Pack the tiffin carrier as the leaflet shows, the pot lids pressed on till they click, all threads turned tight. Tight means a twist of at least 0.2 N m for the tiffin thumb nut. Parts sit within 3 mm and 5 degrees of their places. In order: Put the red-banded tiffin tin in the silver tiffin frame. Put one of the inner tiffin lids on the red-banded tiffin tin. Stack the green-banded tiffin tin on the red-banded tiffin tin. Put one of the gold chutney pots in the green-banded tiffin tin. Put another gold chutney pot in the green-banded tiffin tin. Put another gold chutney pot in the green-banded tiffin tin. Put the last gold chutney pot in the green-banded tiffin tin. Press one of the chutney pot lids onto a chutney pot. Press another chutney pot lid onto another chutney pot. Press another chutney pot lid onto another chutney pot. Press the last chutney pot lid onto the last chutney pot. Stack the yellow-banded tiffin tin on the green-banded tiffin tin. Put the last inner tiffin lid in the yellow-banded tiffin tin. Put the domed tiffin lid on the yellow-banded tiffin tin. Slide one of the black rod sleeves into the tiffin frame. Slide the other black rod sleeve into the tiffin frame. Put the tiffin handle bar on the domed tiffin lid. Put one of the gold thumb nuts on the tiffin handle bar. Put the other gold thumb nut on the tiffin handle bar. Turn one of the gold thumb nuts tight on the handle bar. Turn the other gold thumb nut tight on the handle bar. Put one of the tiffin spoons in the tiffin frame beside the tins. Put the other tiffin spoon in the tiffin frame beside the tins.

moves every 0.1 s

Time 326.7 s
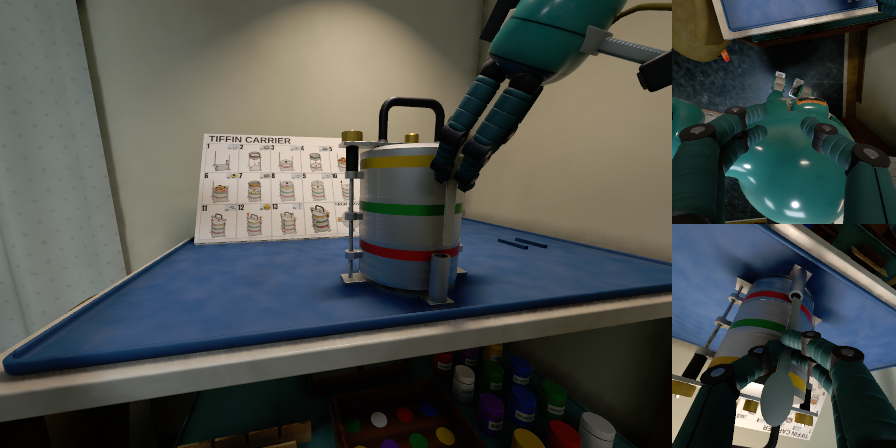C511 R538500314482582554423522440001t500491646i512505645m488513647e615444251 L483439260500600500600500499032t500525645i512476647m488476647e419410285 E516511

R499503503
hold
hold
hold
hold
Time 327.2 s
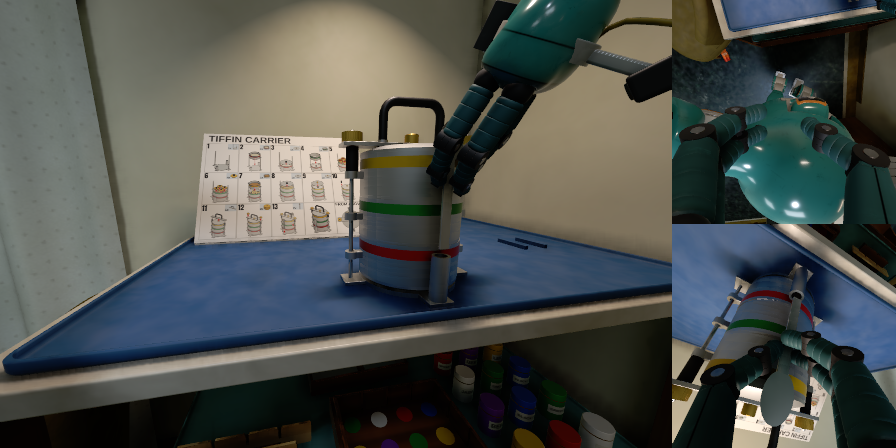C511 R537501315482582554423522440001t500491646i512505645m488513647e615444252 L483439260500600500600500499032t500525645i512476647m488476647e419410285 E516511

R500502502500506501500
R499505503501511502500
R499504502501509501500
R500502500
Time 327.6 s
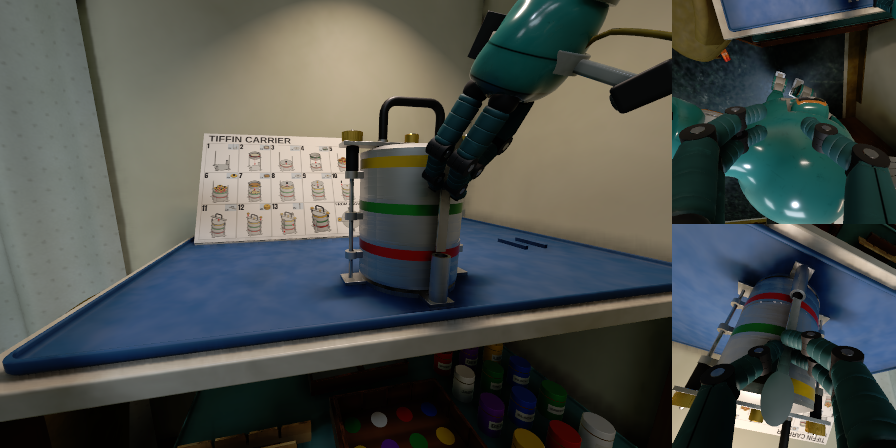C511 R537503316487581557417522449001t500491646i512505645m488513647e613445254 L483439260500600500600500499032t500525645i512476647m488476647e419410285 E516511

hold
hold
R500500499
R500501498
hold
